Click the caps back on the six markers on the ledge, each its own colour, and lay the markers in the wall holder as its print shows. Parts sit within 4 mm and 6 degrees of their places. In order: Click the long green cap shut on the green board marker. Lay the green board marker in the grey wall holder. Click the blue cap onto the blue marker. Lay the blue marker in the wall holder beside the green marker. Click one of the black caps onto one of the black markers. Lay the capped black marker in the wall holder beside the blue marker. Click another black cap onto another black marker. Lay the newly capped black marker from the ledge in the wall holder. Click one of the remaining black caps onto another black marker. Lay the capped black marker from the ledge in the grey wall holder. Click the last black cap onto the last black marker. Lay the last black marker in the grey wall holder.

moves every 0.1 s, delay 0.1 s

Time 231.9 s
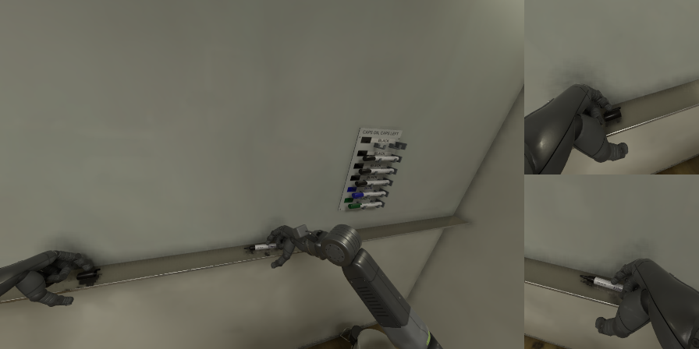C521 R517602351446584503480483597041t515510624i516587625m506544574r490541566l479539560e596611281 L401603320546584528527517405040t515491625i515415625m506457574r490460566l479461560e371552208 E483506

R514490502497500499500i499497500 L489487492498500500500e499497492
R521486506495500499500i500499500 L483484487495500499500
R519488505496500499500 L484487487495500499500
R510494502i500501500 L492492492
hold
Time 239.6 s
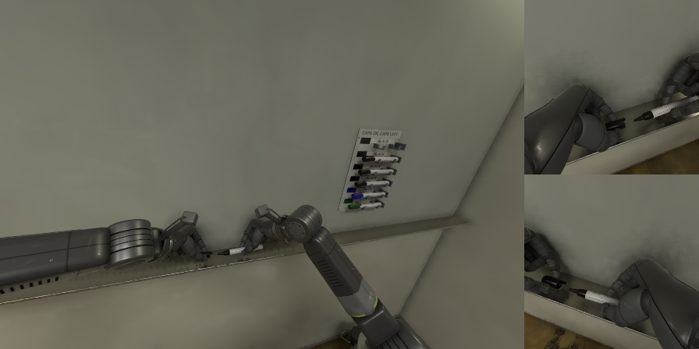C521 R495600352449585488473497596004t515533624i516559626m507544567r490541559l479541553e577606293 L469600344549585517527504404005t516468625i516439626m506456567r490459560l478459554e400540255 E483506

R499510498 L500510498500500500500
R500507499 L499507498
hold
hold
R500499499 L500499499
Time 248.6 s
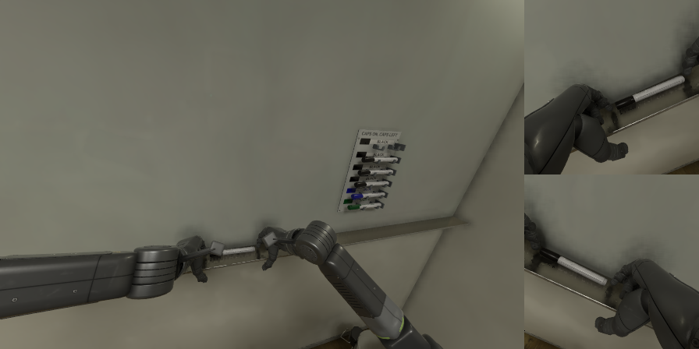C521 R510606352466594510473481594039t515510625i516585626m506543574r490540566l479539560e589607288 L469605340523594527527520406039t515491625i516416626m506457574r490460566l479460559e404540259 E483506

R501482499 L478476493506502495500t500489500i499510500e475497478
R499484498 L461476488511504490500t500490500i500511500e456506461
R487488496501501497500 L447482489514504486500t500491500
R474492492502502495500 L447487491514505486500t500499500i500504499
R464497489502503493500 L464496494509503491500t500497499i500508498r500500499l500500499
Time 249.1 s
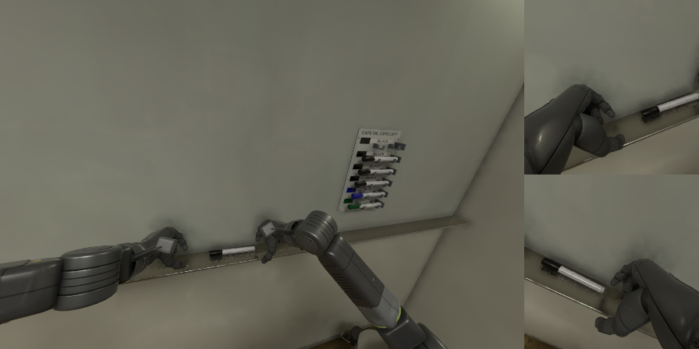C521 R507599352469594511473480594039t515510625i515585626m506543574r490540566l479539560e587604291 L453595337537584539526531408018t515476625i515430626m506457574r490460566l479460559e389541245 E483506

R461499489502503493500 Lt500499500i500503500r499500500l500501500
R465501490502503493500 Lt500498500i500501500
R472503491502503494500 L502499500t500494499i500504499m500500499r500500499l500500499
R484505494 Lt500498500i499500500m500500501r500500501l501500500
R494508497 Lt500498500i500502500m500500501r501500500
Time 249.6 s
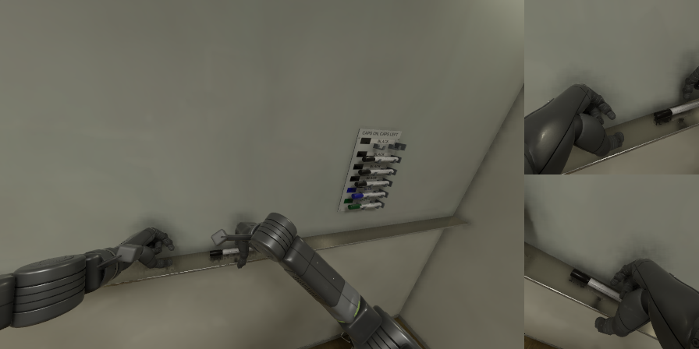C521 R491600347480597515476480595039t515510625i515585626m506543574r490540566l479539560e571603297 L448594337543580542526534410011t515473624i515436625m506457573r490460565l478461559e382548236 E483506

R500509499 Lt500495499i501506499m500500499r500500499l500500499
R501507499500500500500 Lt500501500i500499500m500499500r500500501l500500501
R502503495 Lt500501500r500500501l500500501
R504501491 Lr500500501
R504500488
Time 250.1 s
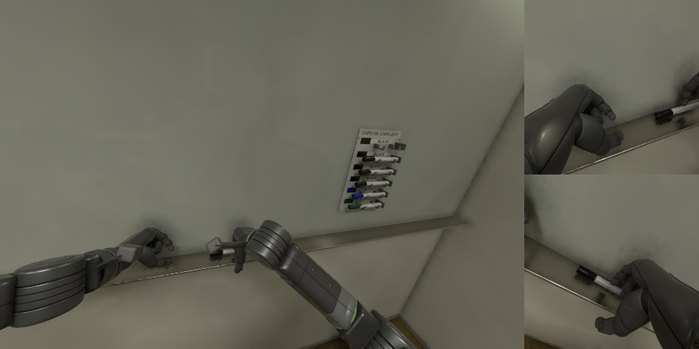C521 R491603346480597515476480595040t515510625i515585626m506543574r490540566l479539560e570605296 L448594337542580542526534410011t515472624i515435625m507456574r490460566l479461560e382548236 E483506

R504500488
R504500489i499498500
R504499489
R503495493497500499500
R501489498494500498500
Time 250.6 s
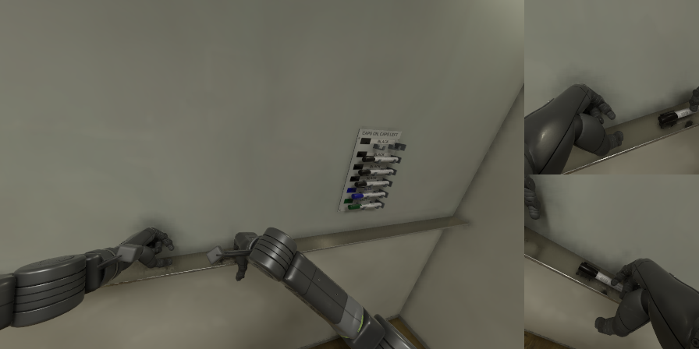C521 R493603341481597515476480595040t515509625i515584626m506543574r490540566l479539560e572606295 L448594337542580542526534410012t515472624i515434625m507456574r490460566l479461560e382548236 E483506

R498486506493500498500
R497489511494500498500
R498493509496500499500
hold
hold
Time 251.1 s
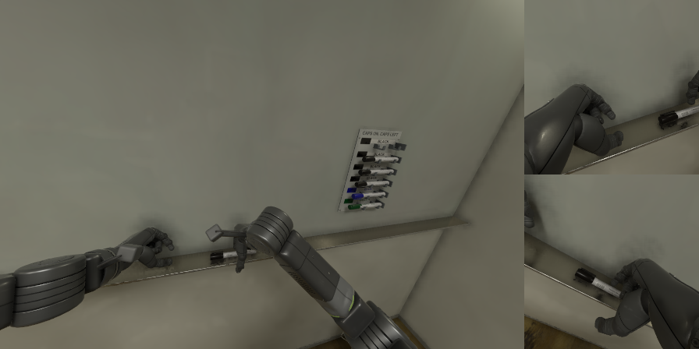C521 R492599343483598506476490596039t515509625i514584626m506543574r490540566l479539560e567601298 L448594337542580542526534410012t515472624i515434625m507456574r490460566l479461560e382548236 E483506

hold
hold
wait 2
R501500500 L501499499
hold
hold
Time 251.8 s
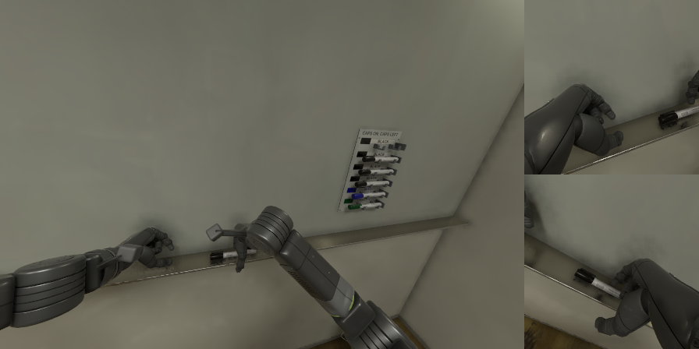C521 R492599343483598506476490596039t515509625i514584626m506543574r490540566l479539560e567601298 L448594337542580542526534410012t515472624i515434625m507456574r490460566l479461560e382548236 E483506

hold
R500498502t500502500i501498500
R500497504501500500500t500507500i501493500e502496502
R499496506t500511500i501489500
R499496507502500501500t500511500i500488500
R498497508502499501500t500510500i500487500
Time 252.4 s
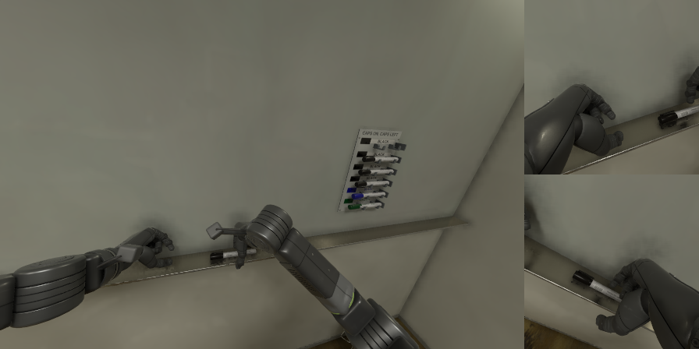C521 R492599345483598507476489596030t515515625i515578626m506543574r490540566l479539560e567600299 L448594337542580542526534410012t515472624i515434625m507456574r490460566l479461560e382548236 E483506

R498498509t500509500i500494500
R498498509502500501500t500505500i500494500
R498499508t500503499i500494499r500500499
R499501506502500500500i499497500r499500500
R499502505t500502499i500497499r499500500
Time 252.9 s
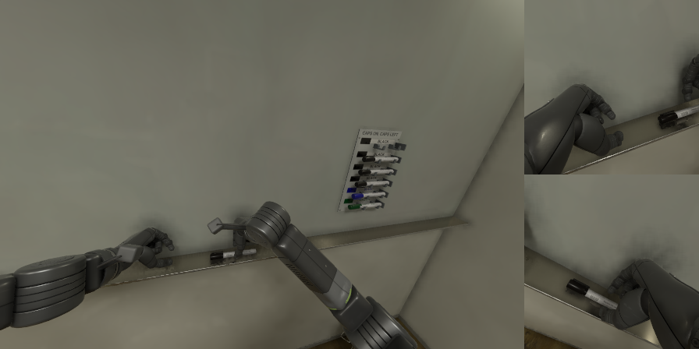C521 R490598350482598510475486596012t515527624i516565626m506543574r490540566l479539560e567599299 L448594337542580542526534410012t515472624i515434625m507456574r490460566l479461560e382548236 E483506

R500505502t500506499i500495498m500500499r500500499l500500499
R500509500500500501500t500499501i500501500m500500501r501500500l500500501
R501510499t500501500i500498500m501500500l500500499
R501509499t500504499i501495499m500500498r500501498l500500498
R501507499496500499500t500501500i500502500m500500501r499500500l501500500
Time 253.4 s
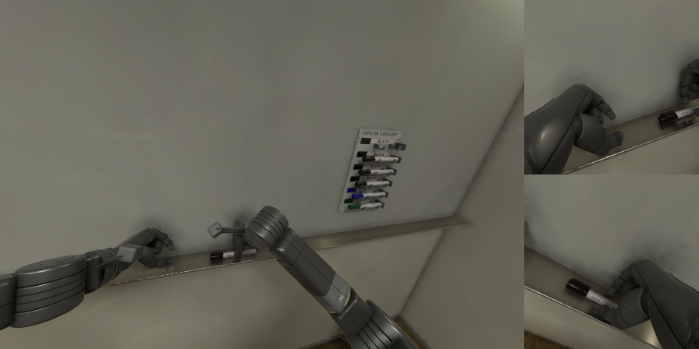C521 R490602351481598511475485596009t515529624i516562625m506543574r490540566l479539560e567601298 L448594337542580542526534410012t515472624i515434625m507456574r490460566l479461560e382548236 E483506

R501504498491500497500m500500501r500500501l500500501
R501502498489500497500i499506501
R501501498489500497500
R501501498493500498500
Rt500499500
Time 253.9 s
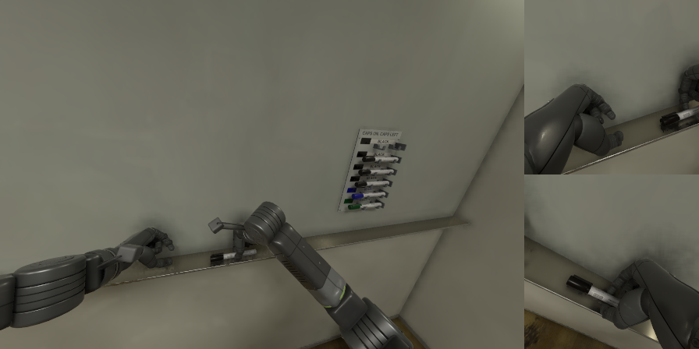C521 R490605350485599497475499597009t515530624i515564625m506543574r490540566l478539559e564600299 L448594337542580542526534410012t515472624i515434625m507456574r490460566l479461560e382548236 E483506

hold
hold
Rt499503500i500496500
hold
Ri500496500
Rt500503500i500496500
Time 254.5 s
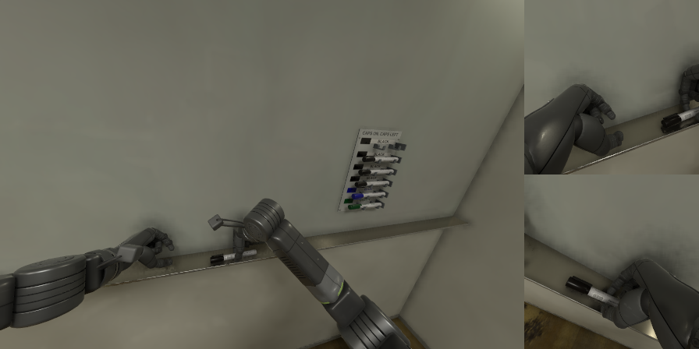C521 R490605350486599495475501597005t515532624i515562625m507543574r490540566l478539559e564599300 L448594337542580542526534410012t515472624i515434625m507456574r490460566l479461560e382548236 E483506

Rt500499500i500499500
Rt501503499i501496498m500500499r500500499
Rt501507498i501492497m500500497r500500497l501500498
Rt501511497i501490497
R501497499m500500497r500500497l501500497
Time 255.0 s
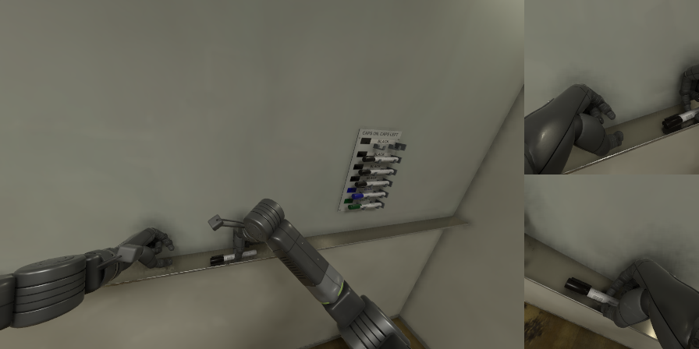C521 R490605350486599495475502597003t515533624i516559625m507543573r490540564l479539558e564599300 L448594337542580542526534410012t515472624i515434625m507456574r490460566l479461560e382548236 E483506

R501494499m500500497r500500497
R501489499t501510497m500500497l501500497
R501485498m500500497r499500497
R501484497504499501500m500500497l500500498
R501485496511499503500m500500497r500500497l500500498
